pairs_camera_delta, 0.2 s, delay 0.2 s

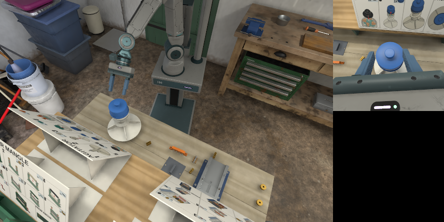R -233 -96 872, -24 96 16, -95 -27 16, 59. Camera 956, 2 -59 -81

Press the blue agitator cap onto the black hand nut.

position x=+6 y=-40 z=-24 rotation rx=+2.9 ry=+0.8 rz=-0.5
